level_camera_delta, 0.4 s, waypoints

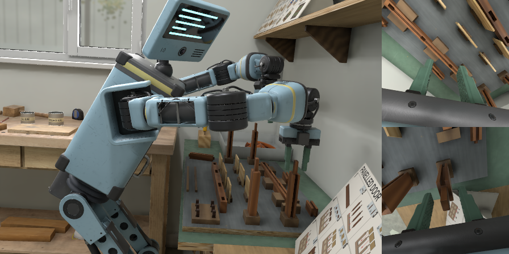R 340 297 1038, 0 100 0, 100 0 0, 41. L 305 204 1355, 0 100 0, -57 0 82, 40. Base. Camera 504, 1 18 98, 100 -6 0

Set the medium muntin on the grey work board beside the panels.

R500500500500500500500 L574604548500449500500 B500500500
